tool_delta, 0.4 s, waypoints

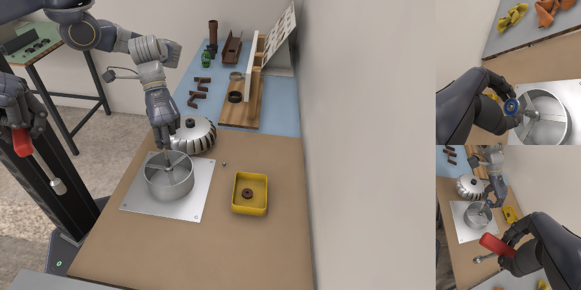R -327 280 327, 0 100 0, 83 0 55, 16, tips 15 29 124, 24 60 125, 6 60 125, -10 43 56, -22 41 51. L -152 478 520, 3 100 -2, -35 3 94, 27, tips 15 -22 124, 24 -63 126, 7 -64 125, -10 -43 56, -22 -41 51. Base. Camera 665, 0 69 72, 100 0 0

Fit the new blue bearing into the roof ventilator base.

R500500500500500500485t502525491i498487495m499489495r500500500l500500500 L500501504499501500504t500503500i500497500m500497500r499500500l501501501
